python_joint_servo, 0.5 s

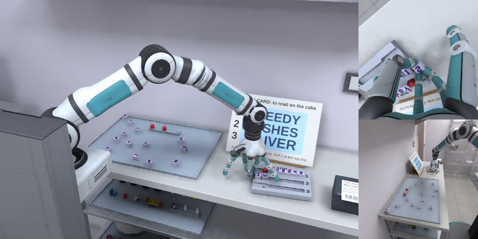R joints 51 55 73 0 53 -58, 475 -509 42, 0 0 -100, 99 12 0, 19, tips 0 -17 146, 89 -28 145, 9 15 146, -9 15 146, -100 -33 140. Torso joints 750. Base. Camera -716 -707 860, 83 34 -45, 37 -93 -2
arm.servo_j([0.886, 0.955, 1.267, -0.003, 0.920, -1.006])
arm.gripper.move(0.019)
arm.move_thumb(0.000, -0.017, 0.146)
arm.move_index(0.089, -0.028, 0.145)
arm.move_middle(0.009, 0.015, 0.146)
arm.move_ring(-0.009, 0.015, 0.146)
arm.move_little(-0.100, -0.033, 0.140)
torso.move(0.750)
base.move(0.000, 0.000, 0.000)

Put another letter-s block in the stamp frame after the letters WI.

arm.servo_j([0.912, 1.040, 1.109, 0.000, 0.987, -1.052])
arm.gripper.move(0.003)
arm.move_thumb(0.001, -0.009, 0.142)
arm.move_middle(0.005, 0.007, 0.141)
arm.move_ring(-0.005, 0.009, 0.143)
arm.move_little(-0.099, -0.032, 0.141)
